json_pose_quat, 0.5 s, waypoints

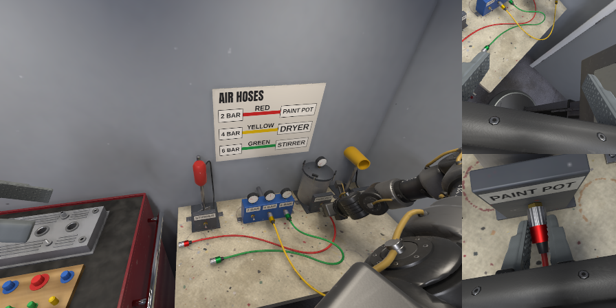R 360 -719 57, 51 -33 -80, -40 -91 12, 20. L 408 56 536, -18 -81 -56, -94 -3 34, 110. Base. Camera 123 -52 735, 68 -48 -56, -58 -82 0
{"right": {"position": [0.360, -0.719, 0.057], "rotation": [0.119, 0.931, -0.178, 0.295], "gripper": 0.020}, "left": {"position": [0.408, 0.056, 0.536], "rotation": [0.418, 0.684, -0.559, 0.210], "gripper": 0.110}, "base": [0.000, 0.000, 0.000]}

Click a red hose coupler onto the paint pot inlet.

{"right": {"position": [0.358, -0.718, 0.056], "rotation": [0.118, 0.931, -0.178, 0.296], "gripper": 0.041}, "left": {"position": [0.408, 0.056, 0.535]}, "base": [0.000, 0.000, -0.001]}
